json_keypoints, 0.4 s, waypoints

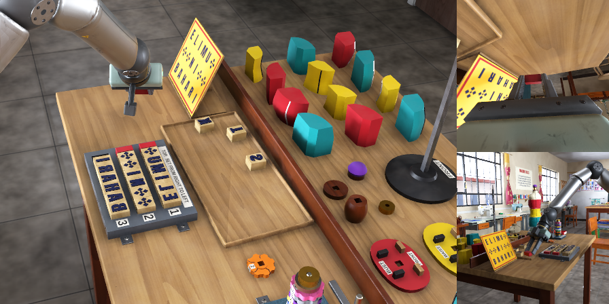R 543 414 853, 21 61 -76, -95 30 -3, 35. Base. Camera 277 -789 1643, 30 73 -62, 94 -34 5
{"arm": {"points": [517.3, 340.5, 944.7, 569.1, 405.7, 854.1, 516.9, 422.2, 852.7]}, "base": [0.0, 0.0, 0.000]}

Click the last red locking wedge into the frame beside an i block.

{"arm": {"points": [481.2, 343.9, 977.6, 513.1, 366.5, 863.7, 493.6, 371.1, 861.0]}, "base": [0.1, 0.0, 0.000]}
